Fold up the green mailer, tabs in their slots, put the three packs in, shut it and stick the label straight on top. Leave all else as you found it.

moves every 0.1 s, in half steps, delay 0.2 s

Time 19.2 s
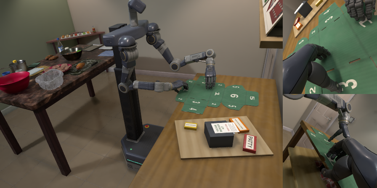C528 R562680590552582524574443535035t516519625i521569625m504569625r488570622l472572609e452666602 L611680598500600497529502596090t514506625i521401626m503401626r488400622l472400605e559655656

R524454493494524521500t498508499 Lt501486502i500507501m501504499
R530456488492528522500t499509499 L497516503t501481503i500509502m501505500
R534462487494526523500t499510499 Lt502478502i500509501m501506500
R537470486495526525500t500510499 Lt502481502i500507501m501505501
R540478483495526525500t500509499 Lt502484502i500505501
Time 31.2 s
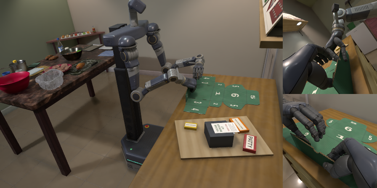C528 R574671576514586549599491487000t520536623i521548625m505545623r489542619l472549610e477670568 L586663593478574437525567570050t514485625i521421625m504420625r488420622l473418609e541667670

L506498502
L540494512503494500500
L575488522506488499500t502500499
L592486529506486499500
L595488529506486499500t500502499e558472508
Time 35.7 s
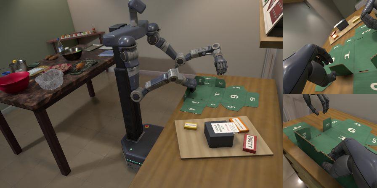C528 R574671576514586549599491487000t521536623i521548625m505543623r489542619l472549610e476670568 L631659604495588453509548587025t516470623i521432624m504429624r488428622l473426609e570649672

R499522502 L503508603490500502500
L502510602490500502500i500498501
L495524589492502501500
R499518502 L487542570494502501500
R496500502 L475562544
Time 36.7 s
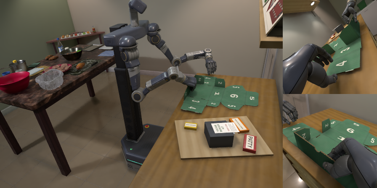C528 R574664577513586549599492487000t520536623i521549625m505544623r489542619l472549610e479669565 L624676639493582443510558581034t514478624i521429626m504429625r488428622l473426609e559658683

R495532503 L481458469500504500500
R492560506 L481444469502506501500t503496500e507496498
R495554506 L478428461504506501500t504494500
R502534504 L469424449507502501500t507491500
R507522501 L464428434511500499500t508490500
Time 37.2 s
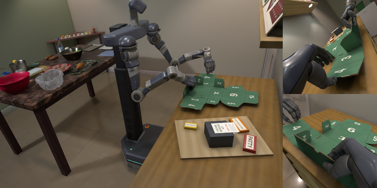C528 R572671576513586549599492486000t520536623i521549625m505544623r489542619l472549610e475671569 L620666632492583444512556582041t510484624i521429626m504429625r488428622l473426609e559658681

R510522500 L461438424514500499500t508492500
R510522500 L458452416518500500500
L454464411520500498500
L452476407521500496500
L453488412520500498500t498502500
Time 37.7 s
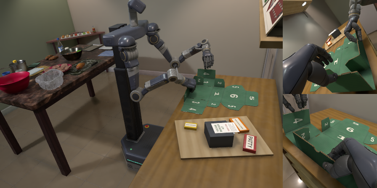C528 R574671576514586549599491487000t521536623i521548625m505543623r489542619l472549610e476670568 L610650613493590457514544589031t518475625i521429626m504429625r488428622l473426609e561657674

L465488438514498499500t497504500
L481478466510492500500t497504500
L491454495509484508500t498503500
L495434512510474513500
L493438515509470515500
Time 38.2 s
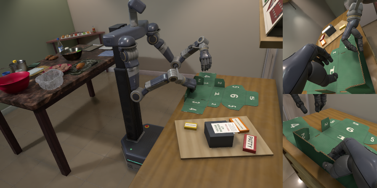C528 R574671576514586549599491487000t521536623i521548625m505543623r489542619l472549610e476670568 L601644597495595471510530595033t516477624i521429626m504429625r488428622l473426609e564654668

L484460510507470516500
L473492504504468517500
L466516498503466518500
L461528494502466520500
L459530493500466518500
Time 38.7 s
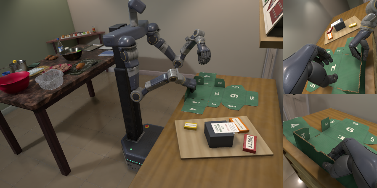C528 R574671576514586549599491487000t521536623i521548625m505543623r489542619l472549610e476670568 L596634600489596474479523595034t515478624i521429626m504429625r488428622l473426609e564654667

L459530493502468517500
L464528494502470517500
L478518495501480511500
L493506499
hold
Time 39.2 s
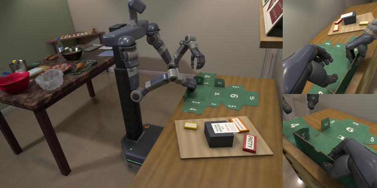C528 R574671576514586549599491487000t521536623i521548625m505543623r489542619l472549610e476670568 L585642598481594471448515584034t515478624i521429626m504429625r488428622l473426609e553662667

hold
hold
hold
L501502498
hold
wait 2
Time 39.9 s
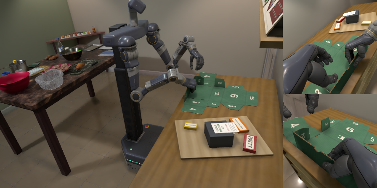C528 R574671576514586549599491487000t521536623i521548625m505543623r489542619l472549610e476670568 L585642598481594471448515584034t515478624i521429626m504429625r488428622l473426609e553662667

R499522504 L526512534494510492500
L552524569486520483500
R496522505 L562530585482524480500
L562530585484526479500
R495522506 L562530582484526479500
L561528581484524479500
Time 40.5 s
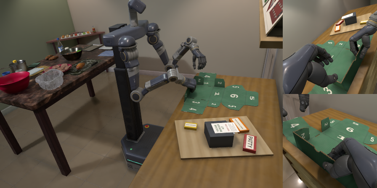C528 R574671576515586549599491487000t521537623i521549625m505544623r489542619l472549610e476670569 L596647611487592464462529588034t515478624i521429626m504429625r488428622l473426609e548665675

R494522508 L561528581482524478500
R494522508 L561530581484524479500
L559532577484524479500
R495522506 L552538569484524479500
L542556553483522486500
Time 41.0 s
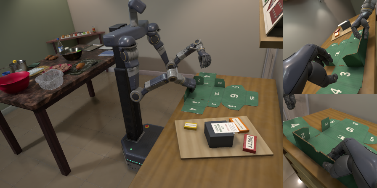C528 R573671576515586549599491486000t521537623i521549625m505544623r489542619l472549610e475671569 L614656635495586450493550586034t515478624i521429626m504429625r488428622l473426609e553662681

L533572535484520495500
L520574516486518499500
L507564498488514498500
L489538476
L479512457498502499500
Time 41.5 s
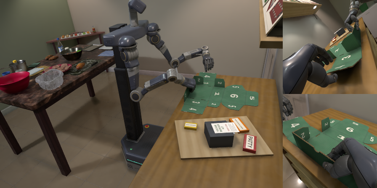C528 R573671576515586549599491486000t521536623i521549625m505544623r489542619l472549610e475671570 L622673642491578438511563577034t515478624i521429626m504429625r488428622l473426609e559658684

L474494450500500500500
L473484447499500502500
L474476450e478514489
L474472450497500500500
L475466451500500500500
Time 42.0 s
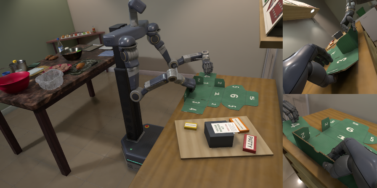C528 R573671576515586549599491486000t521536623i521549625m505544623r489542619l472549610e475671570 L616672631490577437512564576034t515478624i521429626m504429625r488428622l473426609e553662680

L476462454503500500500t500499500
L476458454506500499500
L475458451510500498500t501497500
L475458446514500499500t501496500
L473462442517500498500t503492499
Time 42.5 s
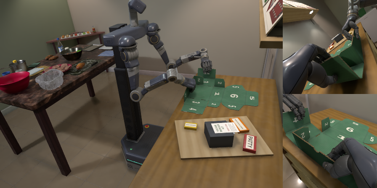C528 R573671577515586549599491486000t521536623i521549625m505544623r489542619l472549610e475671569 L609661617491580441513560579040t513483625i521429626m504429625r488428622l473426609e551663677

L469470433523500498500t503490499i500503500m500501500r500506500l499500500
L470478432523500498500t504486498i500505499m500502499
L480492452514500499500t504487499l499501500
Ll499501500
hold
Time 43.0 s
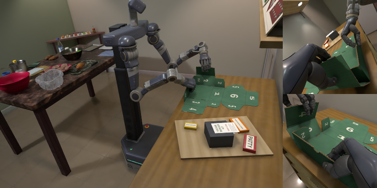C528 R573671577515586549599491486000t521536623i521549625m505544623r489542619l472549610e475671570 L603652605494590457515544589037t511483624i521432625m504430625r488433622l474422609e556661673

Ll499502501
hold
L501508496l499502501
L499494489503498503500l498501500
L498478483506496502500
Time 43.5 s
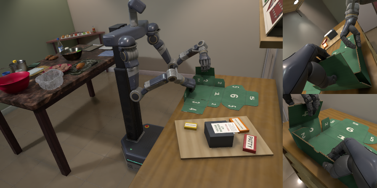C528 R573671577515586549599491486000t521536623i521549625m505544623r489542619l472549610e475671569 L602652604494590457516543589033t512480624i521433625m504430624r488434622l474418609e556661672

L502456494512490502500t503492499i500501500m500501500r500501500
L506440508517484501500m500502500r500502500l499502500
L504438514518478507500t501503501i500495501m500498501r500494500l500507500
L501444511517472514500t500506501
R499520504 L491460505514470517500t500506501
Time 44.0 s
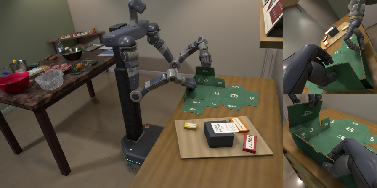C528 R573671576515586549599491486000t521536623i521549625m505544623r489542619l472549610e475671569 L603640604496595468504532595026t515474624i521433625m504431625r488434622l472421609e564655670

R502518504 L478476498512470517500t500502500
R503516503 L466498488506468518500
R503514503 L457516483503468518500t500499500
L451526481500468518500
L450526479500466518500
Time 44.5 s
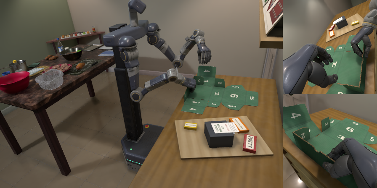C528 R574671576514586549599491487000t521536623i521549625m505544623r489542619l472549610e476670568 L597635603489596474475522594035t515478624i521429626m504429625r488428622l473426609e563655668

L450526482502466517500
L453526482500470516500
L470516489500482510500
hold
hold
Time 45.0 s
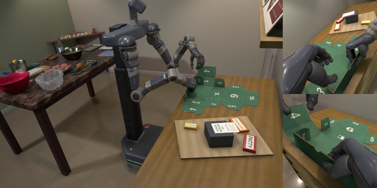C528 R574671576514586549599492487000t521537623i521549625m505544623r489542619l472549610e476670568 L584642597482594471445515582034t515478624i521429626m504429625r488428622l473426609e552662667

L500500503500500500500
hold
L500504500500498500500t500495500i500505500m500504500r500504500l500505500
L495522493500486503500i500506500m500505500r500505500l500506500
L489542488499472507500t500495500i500506500m500505500r500505500
L487550487498464509500t500495500i500506500m500505500r500505500l500505500
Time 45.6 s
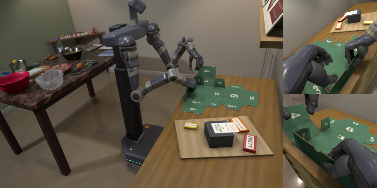C528 R574671576514586549599492487000t521536623i521549625m505544623r489542619l472549610e476670568 L584644597483594470441514580027t515474624i521432626m504432625r488431622l473429609e550664667

L489550488499464507500t500496500i500506500m500505500r500505500l500505500
L489550488499464507500t500496500i500506500m500505500r500505500
L489550491499466507500t500496500i500506500m500505500r500505500l500504500
L491552492499476504500t500495500i500506500m500505500r500505500l500504500
L495556493500486503500t500495500i500507500m500505500r500505500l500504500
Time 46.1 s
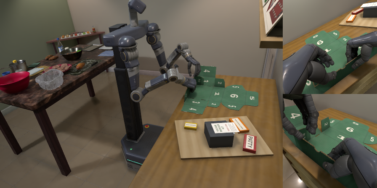C528 R574671576514586549599492487000t521536623i521549625m505544623r489542619l472549610e476670568 L581657593486592465419510558015t515469624i521440626m504439625r488438622l473436609e534670670

L495558496502490501500t500495500i500507500m500505500r500505500l500504500
L497554497502490501500t500495500i500502499m500505500r500505500l500504500
L496534499t500495500i500501499m500506500r500505500l500504500
L497512500t500495500i500500499r500504500l500504500
Lt501485494i499513495m500503497r500506500l500509500
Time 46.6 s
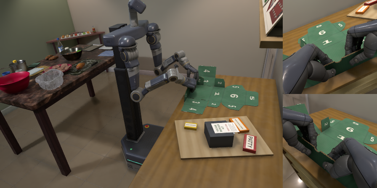C528 R574671576514586549599492487000t521536623i521549625m505544623r489542619l472549610e476670568 L580671592489592463412508547001t515462625i521447626m504446626r488446622l473442609e524671674

Lt503470485i498521491m500507495
Lt506459474i497527486m501510493r501507497
Lt506460475i497526487r501508496
Lt505460475l501502499
Lt505460476i496527486l501503499
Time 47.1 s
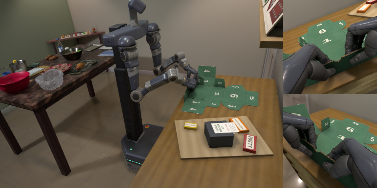C528 R574671576514586549599492487000t521536623i521549625m505544623r489542619l472549610e476670568 L580671592489592463412508547000t516460624i522449626m505448624r487450623l472450610e524671674

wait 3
Rt499519492i499489495m500497498
Rt500499500i500499500m500499500
R501512506t500499500i500502500m500502500r500502500l500502500 Lm499509496r503508496l502503499
R499504504t499498500i499503500m500503500r500503500l500503500
R497464500500500500500t499498499i500504499m500505500r500505500l499505500 L499508502
R492426494t498493500i500512500m500513501r499514502l500512501 L499514502
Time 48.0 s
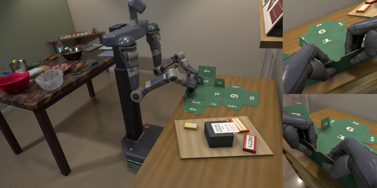C528 R574672576513586549599492487000t522533623i522550625m505544623r489543619l472550610e476670568 L580671592489592463413508548000t516460624i522449626m505449624r487450622l472450609e524671674

R487428484495494493500t496485501i499521500m500521502r499524503l500522500 L497520503502498501500t504460476m500508496r501507496
R484454479492488488500t495479502i499521501m500523502r499525502l500522500 L496524502
R480472474490482481500t496486501i499518500m500522501r500523501l500518499 L499526502t505460476m501509494r500505497l500502499
R476484470488478477500t497495500i500510500m499514501r500514500l501511499 L499526502
R473490467486476476500
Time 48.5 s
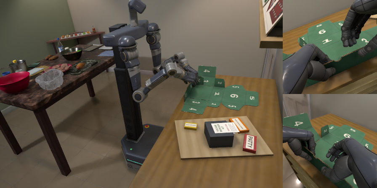C528 R571658573516587546599485493039t517516624i521572625m505569625r488569622l472574610e480669563 L580671592490592462413510548000t516460624i522449626m503449624r488450622l473451609e523671675

R472490464485476475500t499501500
R474494466485476475500l500501500
R476498470485476477500
R478504477489474478500
R480506481495472478500e489498494
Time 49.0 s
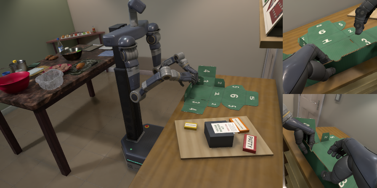C528 R563655563528588538590462521050t515514624i521579625m504579625r488580622l473582609e476670565 L580671592490592462413510548000t516460624i522449626m504449624r487450621l472451609e523671675

R483510483498470477500
R486512486499470479500
R488514490501468480500
R489514491501468480500
R489514491499470479500
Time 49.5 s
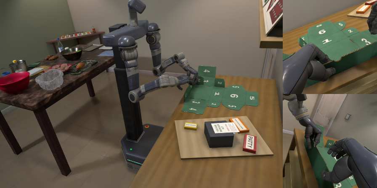C528 R559657559535583544574447542050t515514624i521579625m504579625r488580622l473582609e474669563 L580671592490592462413510548000t516460624i522449626m504449624r487450621l472451609e523671675

R491516492499470479500
R495514493501468480500
R501512493500470482500
R513514487500480487500
R524514483499490494500
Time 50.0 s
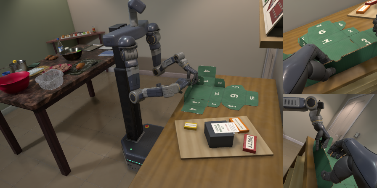C528 R557661557536576555546435560050t515514624i521579625m504579625r488580622l473582609e477667557 L580671592490592462413510548000t516460624i522449626m504449624r487450621l472451609e523671675

R537510484
R547506487
R555504496500500500500
R559502510
R560502528
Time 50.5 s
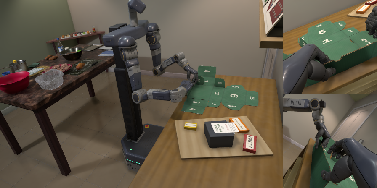C528 R565663553535574557539433563049t516515624i521579625m504579625r488580622l473582609e484663549 L580671592490592462413510548000t516460624i522449626m504449624r487450621l472451609e523671675

R557500547t498499500
R542500565
R523500579
R499500577t498501500
R484500564t499502500e472520531
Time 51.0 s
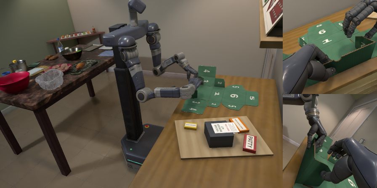C528 R579663567535574557539433563052t515512624i521579625m504579625r488580622l473582609e489663551 L580671592490592462413510548000t517460624i522449626m504449624r487450621l472451609e523671675

R485500537
Rt501502501
Rt502502501
R500500500t502503500
R502500494
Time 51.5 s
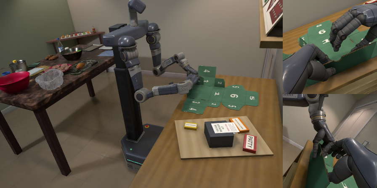C528 R577663576535574557539433563051t513513625i521579625m504579625r488580622l473582609e485666556 L580671592490592462413510548000t516461624i522449626m504449624r487450621l472451609e523671675

R515494463499506502500t502502500
R528488428497512503500t502501500
R536488408495514503500t502500500
R538490407493516505500t501499500
R538492410493516505500t500499500
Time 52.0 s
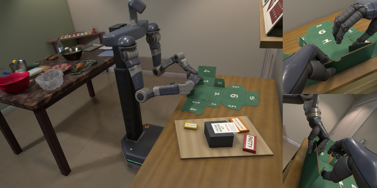C528 R582661563538576553544435562048t515516625i521579625m504579625r488580622l473582609e489662549 L580671592490592462413510548000t516461624i522449626m504449624r487450621l472451609e523671675

R539496411493518505500t499499500 L499522502
R539500411492518506500 L499512502
R538502412492518506500 L499498502
R537504417492518506500 L499486502
R534514430492518506500 L497474503
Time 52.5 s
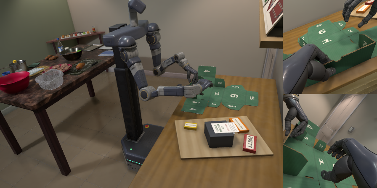C528 R593661537541581542557441557049t515515625i521579625m504579625r488580622l473582609e497652538 L580671592489592463413508548000t516461624i522449626m504449624r487450622l472451609e524671674

R525538453495512503500 L496466505
R518560478 L497464503
R517560498e513490500 L499468502
R515548513e510496503 L499470502
R517526527e508504512 L497482503
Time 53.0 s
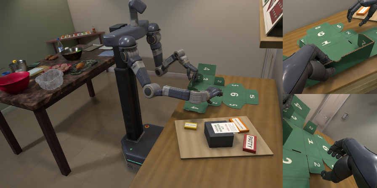C528 R600671526542583537564445554049t515515625i521579625m504579625r488580622l473582609e503646535 L580664592489592463412508547000t516460624i522449626m504449624r487451621l472452609e529671672

R520504539497500500500 L497500503
R515488535496500502500 L493542505
R510482526496500505500 L492576506
R509478520496500505500 L495566503
R509474520495500506500t502501500 L500536500
